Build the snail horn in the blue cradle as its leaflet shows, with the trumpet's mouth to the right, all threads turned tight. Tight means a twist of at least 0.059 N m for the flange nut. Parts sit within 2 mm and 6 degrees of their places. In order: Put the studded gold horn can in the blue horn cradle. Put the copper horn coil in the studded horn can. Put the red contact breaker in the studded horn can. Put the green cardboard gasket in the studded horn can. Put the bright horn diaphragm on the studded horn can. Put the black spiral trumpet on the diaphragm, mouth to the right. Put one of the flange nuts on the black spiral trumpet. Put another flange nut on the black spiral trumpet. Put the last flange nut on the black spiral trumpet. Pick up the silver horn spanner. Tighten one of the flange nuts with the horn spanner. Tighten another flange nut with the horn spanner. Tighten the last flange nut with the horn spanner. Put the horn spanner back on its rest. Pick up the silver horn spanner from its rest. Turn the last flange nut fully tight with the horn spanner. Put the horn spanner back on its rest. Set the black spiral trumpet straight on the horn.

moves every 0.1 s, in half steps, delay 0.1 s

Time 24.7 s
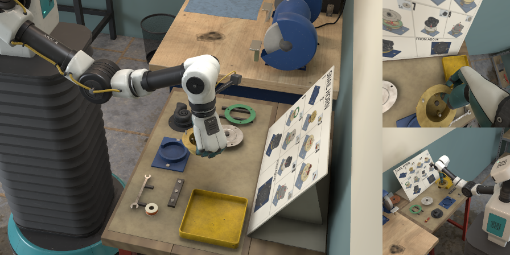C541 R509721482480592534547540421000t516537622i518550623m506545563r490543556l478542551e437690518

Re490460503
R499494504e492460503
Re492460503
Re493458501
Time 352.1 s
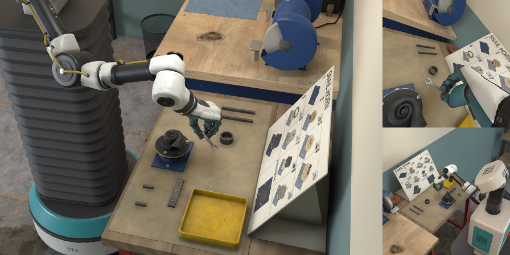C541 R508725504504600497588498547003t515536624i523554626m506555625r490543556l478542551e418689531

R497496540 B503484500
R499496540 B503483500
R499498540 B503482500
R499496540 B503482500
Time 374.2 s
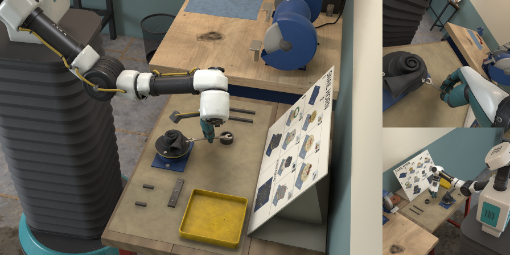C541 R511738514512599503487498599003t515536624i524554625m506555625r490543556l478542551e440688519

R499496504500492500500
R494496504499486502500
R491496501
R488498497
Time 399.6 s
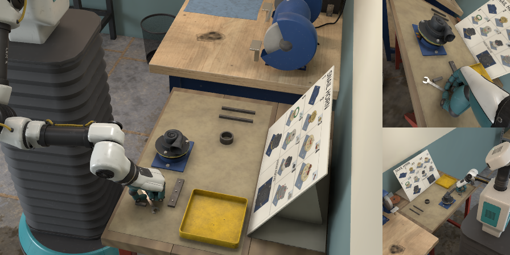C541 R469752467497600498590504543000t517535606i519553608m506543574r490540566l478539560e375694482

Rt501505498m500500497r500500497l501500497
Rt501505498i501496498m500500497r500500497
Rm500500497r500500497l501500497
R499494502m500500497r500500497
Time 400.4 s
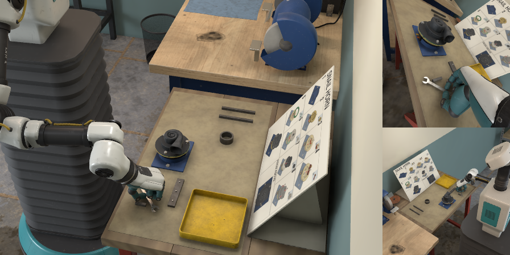C541 R469750467497600498590504543000t518536606i519554608m506543566r490541559l479539553e374693480

R501476503
R499480502
Rm500501499r500501499l500501499
hold
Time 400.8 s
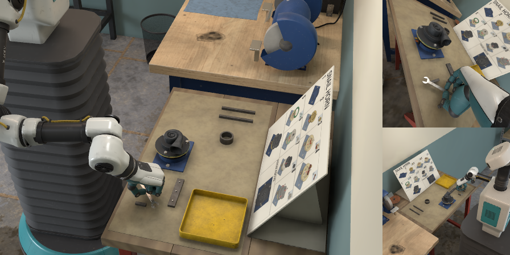C541 R469746467497600498590504543000t518536606i519554608m506543564r490541557l479540552e374691478

R501496503
Rm500501499r499501499l500501499
R501496503500504500500
R499498502501518498500
R495498502501532498500
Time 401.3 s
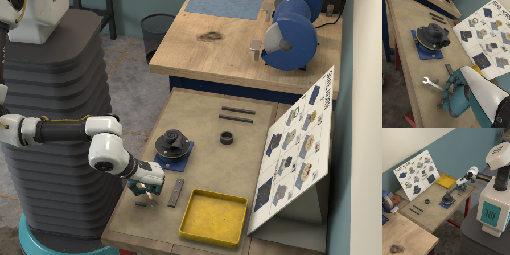C541 R469746467497600498591503541000t518536606i519554608m506545562r490543556l478542551e374691478

R493500501501542498500
R494498504501546498500
R496500505501546496500
R496500505501546496500
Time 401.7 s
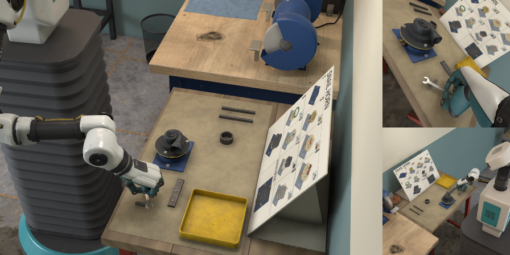C541 R468746467498600500599502515000t518536606i519554608m506545562r490543556l478542551e369691480

R494500504501546498500
R496500505501546498500
R496500505501546498500
R497500503501544498500
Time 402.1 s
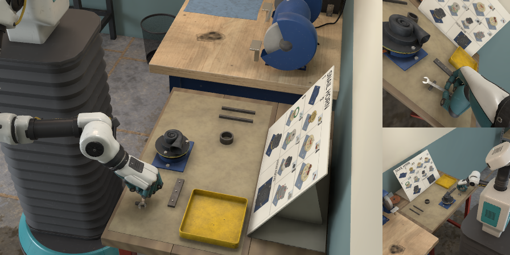C541 R467747468500600501598500482000t518536606i519554608m506545562r490543556l478542551e364697486

R497498503500530500500
R497498501500514500500
R499498502
hold
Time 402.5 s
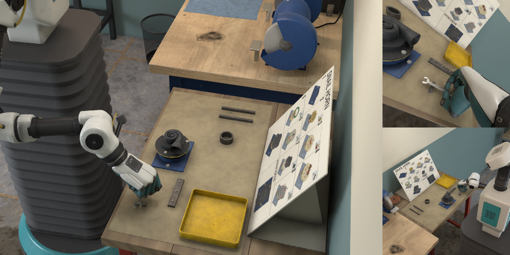C541 R467747468501600502595500468000t518536606i519554608m506545562r490543556l478542551e364699489

hold
R502504501
R502510501502500501500
R502514501
R501512503
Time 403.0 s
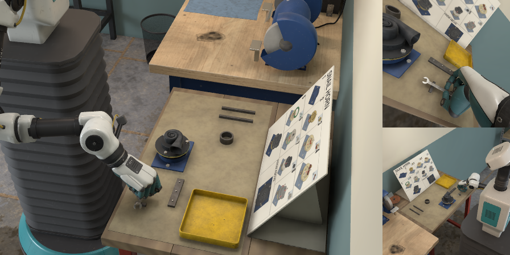C541 R467749467501600502595500468000t518536606i519554608m506545562r490543556l478542551e365700490

R501506503
hold
hold
Rt501503499i500496498
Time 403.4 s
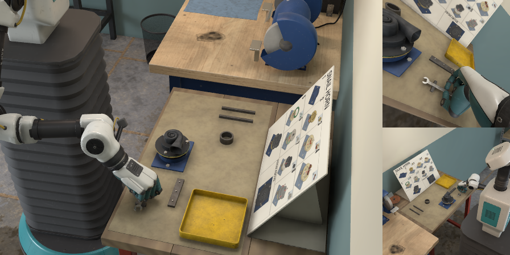C541 R467750468501600503595500468000t518536606i519554608m506545562r490543556l478542551e365700491

Rt500501500i500499500
Rt500499500i500501500
Rt500496501i500504500
Rt500494501i500506500
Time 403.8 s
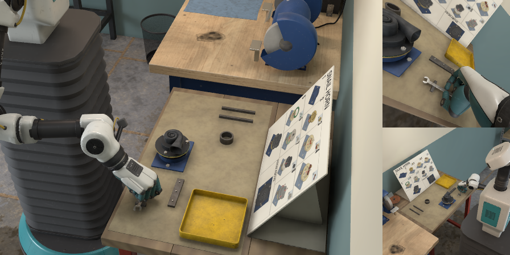C541 R467750468501600502595500468000t518535606i519554608m506545562r490543556l478542551e365700491

Rt500496500i499508500m500499505r500500503l501498504
Rm500498507r500499504l500499503
Rm500499508r500498507l501498505
R501496503m500500506r500499504
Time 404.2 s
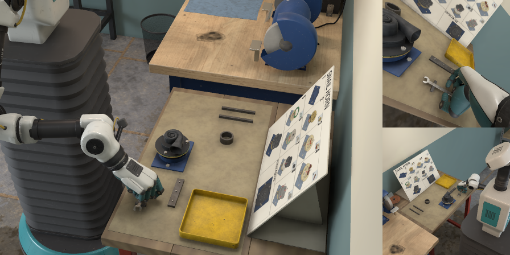C541 R467750468501600502595500468008t518530606i518562608m506544567r490542559l478540553e365700491

R501486503m500500505r500501503l500500502
R501474503r500500502l500500502
R499460502r500500502
R499454502
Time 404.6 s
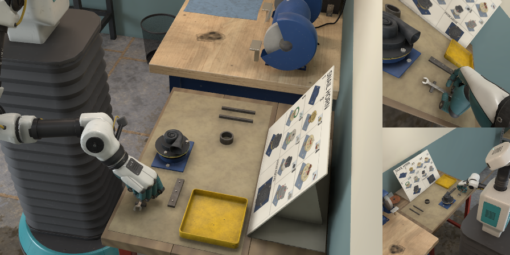C541 R467748468501600502595500468008t517530606i518563608m506543574r490542563l478540557e365699490

R501464503r500500501l501500502
R501482503r500499501
hold
Rr500499501
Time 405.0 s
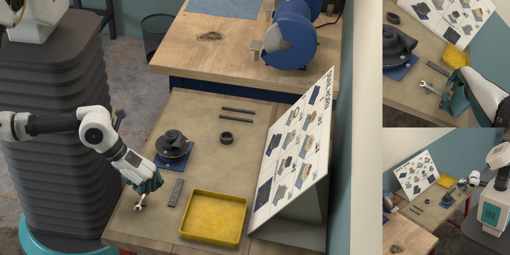C541 R467742468501600502595500468008t517530606i518563608m506543574r490541565l479539559e364696486

hold
Rt500499502i499502502m500500501
Rt501494508i499510510m499501511
Rt501481517i499524517m498512533
Rt500469516i505535513m498541546
Rt498468508i506529504m500554537
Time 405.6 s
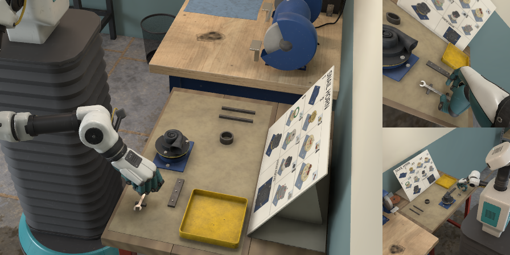C541 R467742468501600503595500468022t518523616i516576620m505544589r490540566l479539559e364696486

Rt498478500i506516499m502548516
Rt498488498m502526502
Rm501511500
Rm500504500
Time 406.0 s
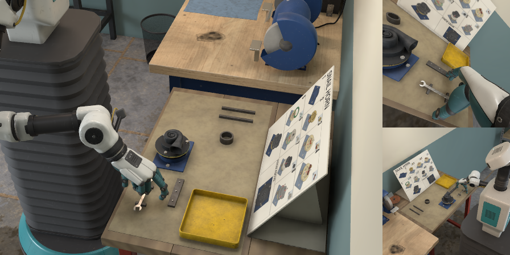C541 R467742468501600502595500468096t516490623i523606624m506602626r490540566l479539559e364696486

Rt499502501i500499501m500499500
R501496503497496501500t499517501i500488501m500489499
R500496504496492500500t500516501i500487501m500489500
R500496506496492500500t500512500i500488500m500488500
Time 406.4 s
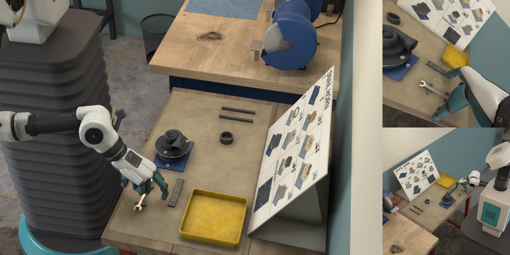C541 R467742468500600502595500469095t515492624i523601625m506602625r490540566l479539559e364696486

Rt501505500i500489500m500488500
R499498502497498501500t500502498i500488500m500488500
Rt500501498i500488500m500488500
Rt500509500i500489500m500488500
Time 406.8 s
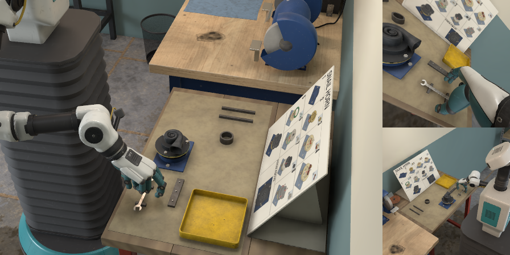C541 R466742468500600500596500473064t515505625i523584626m506586625r490540566l479539559e363696486

Rt500511500i500488500m500488500
Rt500511500i500488500m500488500
Rt500510500i500494500m500495500
Rt500511500i500496500m500495500
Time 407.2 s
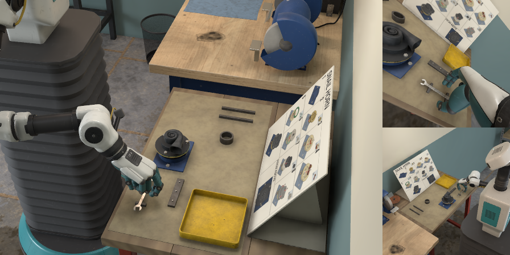C541 R466742468500600499596500473036t515517625i523567626m506569625r490540566l479539559e364696486

Rt500504500m500499500
Rt501509498i500493498m500492498r500500499l500500499
Rt500504500i501500500m500499500r500501500l500499500
Rt501512497i500495498m500495498r500500499l500500499
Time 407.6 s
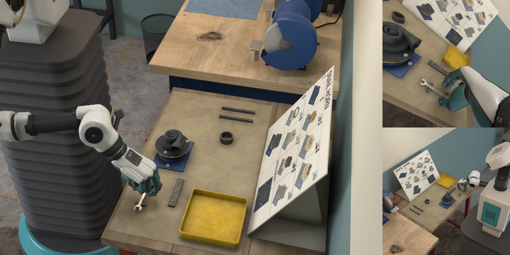C541 R466742468500600500596500473025t515525624i523564625m506565625r490540566l479539559e364696486

Rt499500501i500503501m500502501r500500501l500500501
hold
hold
hold
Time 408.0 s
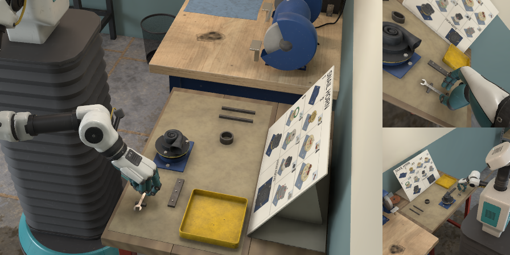C541 R466742468500600500596500473019t515530624i524564625m506564625r490540566l478539560e364696486

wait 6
R501510503
R502522505
R502528505
R500522504
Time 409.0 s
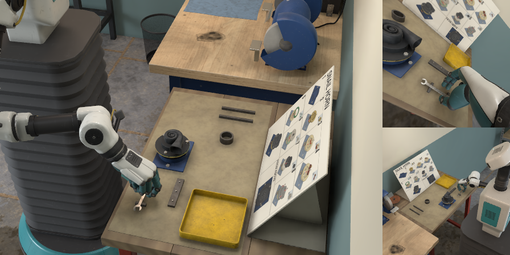C541 R466744468500600499596500473022t515528625i524565626m506565625r490540566l478539560e364697487

R499514502
hold
hold
hold
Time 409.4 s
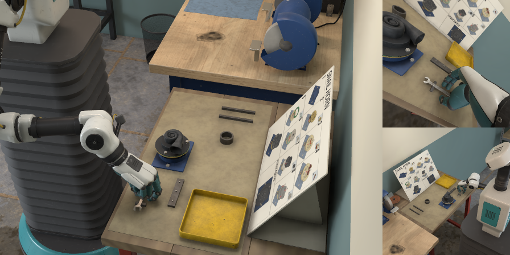C541 R466747468500600499596500473022t515528625i524565626m506565625r490540566l478539560e364699490

Rt500506500i500494500m500495500
hold
Rt500507500i500494500m500495500
Rt500508499i500494500m500495500
Rt500508499i500494500m500495500
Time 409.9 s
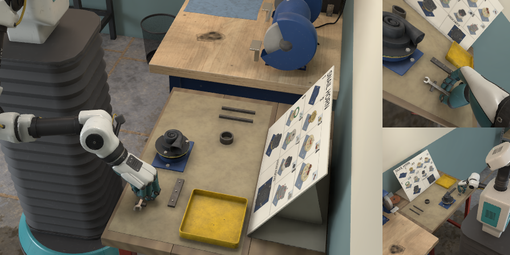C541 R466747468500600500596500473012t515532625i524559626m506559625r490540566l478539560e364699490

Rt500507500i500494500m500495500
Rt500501500i500497500m500494500
Rt500505498i499497499m500498499
Rt501510496i499495497m500497497r500500498l501500498
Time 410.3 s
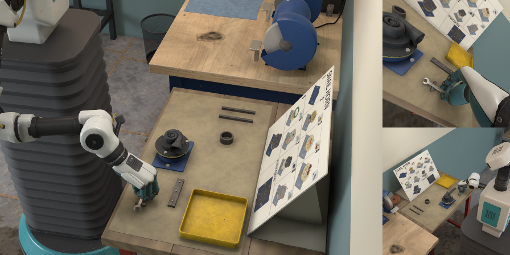C541 R466747468500600500596500473005t515535626i524555627m506555626r490540566l478539560e364699490

Rt501515495i499494497m500496497r500500497
Rr500500497l501500497
Rr500500497l501500497
R502490501m499495497r500500497
